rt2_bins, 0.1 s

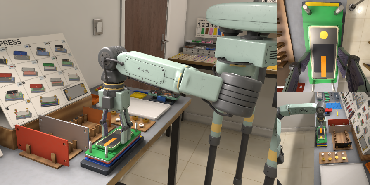R 661 -97 916, 0 6 -100, -49 87 5, 66. Base. Camera 1034 572 1306, -54 -78 -31, -83 56 3

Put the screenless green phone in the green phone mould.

0 128 127 128 128 128 128 141 128 128 128
